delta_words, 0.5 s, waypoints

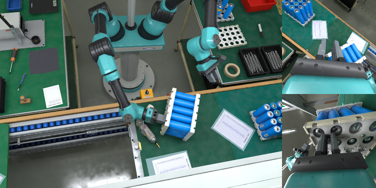R 211 1268 427, 97 0 -25, 0 100 -3, 14. L 438 1041 575, 54 55 -63, -75 -1 -66, 20. Camera 2257, 6 91 42, 100 -7 0

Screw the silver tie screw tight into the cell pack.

R tipnear 47 cw 1 tipleft 12
